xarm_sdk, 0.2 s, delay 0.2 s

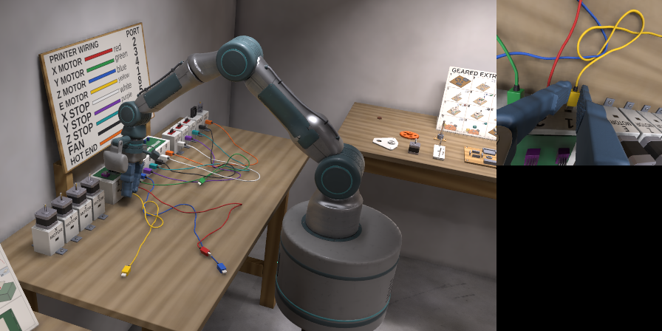R 655 71 884, 1 20 -98, 0 98 20, 15. Base. Camera -115 1342 1701, 26 -86 -43, -94 -33 7
arm.set_servo_cartesian([655.0, 71.4, 883.8, 168.2, 0.5, -180.0])
arm.set_gripper_position(140)
base.move(0.0, 0.0, 0.0)

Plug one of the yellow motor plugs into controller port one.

arm.set_servo_cartesian([665.7, 71.0, 881.7, 170.2, 0.5, -180.0])
arm.set_gripper_position(0)
base.move(0.2, 0.0, 0.0)
